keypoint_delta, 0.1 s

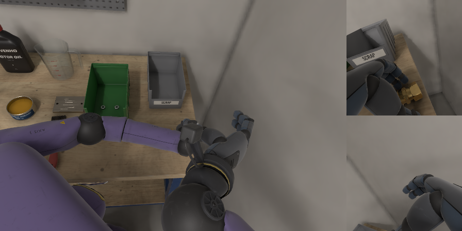R 113 331 225, -19 46 86, 98 5 19, 83, tips 17 -11 104, 26 92 107, 7 92 107. L 153 753 440, 33 93 14, 28 4 -96, 53, tips 17 -6 106, 26 -74 106, 7 -74 106. Camera 1669, 9 81 58, 99 -11 0

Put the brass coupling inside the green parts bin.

R500500500 L499504501499500502502501494t500498500i500502500m500503500
